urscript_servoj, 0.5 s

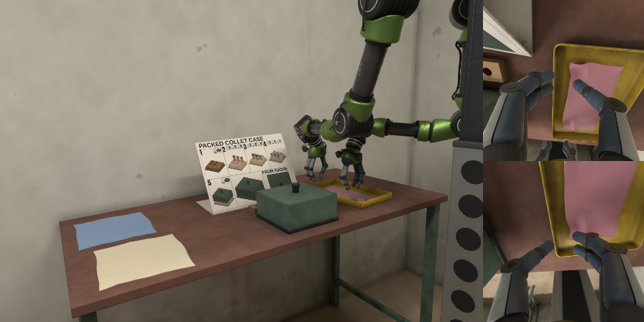R joints -32 -8 103 33 -75 119, 362 14 83, -1 -3 -100, -2 -100 3, 28, tips 0 -23 145, 12 22 147, -12 22 147. L joints -17 19 70 37 -79 102, 557 12 82, 0 3 -100, -2 -100 -3, 29, tips 0 24 146, 12 -22 147, -12 -22 147. Torso joints 804. Base. Camera -539 1105 474, 82 -53 -20, -55 -84 -4
servoj([-0.5500, -0.1419, 1.7916, 0.5726, -1.3010, 2.0828]) # right
rq_move(199) # right
set_thumb([0.000, -0.023, 0.145]) # right
set_index([0.012, 0.022, 0.147]) # right
set_middle([-0.012, 0.022, 0.147]) # right
servoj([-0.2953, 0.3247, 1.2271, 0.6517, -1.3818, 1.7766]) # left
rq_move(197) # left
set_thumb([0.000, 0.024, 0.146]) # left
set_index([0.012, -0.022, 0.147]) # left
set_middle([-0.012, -0.022, 0.147]) # left
set_torso([0.804])
set_base([0.000, 0.000, 0.0000])

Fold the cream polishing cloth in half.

servoj([-0.5405, -0.1380, 1.9636, 0.5594, -1.4564, 2.1668]) # right
rq_move(172) # right
set_thumb([0.000, -0.031, 0.145]) # right
set_index([0.012, 0.030, 0.147]) # right
set_middle([-0.012, 0.030, 0.147]) # right
servoj([-0.3006, 0.3182, 1.4111, 0.6373, -1.5173, 1.8915]) # left
rq_move(174) # left
set_thumb([0.000, 0.031, 0.146]) # left
set_index([0.012, -0.029, 0.147]) # left
set_middle([-0.012, -0.029, 0.147]) # left
set_base([0.000, 0.000, -0.0001])
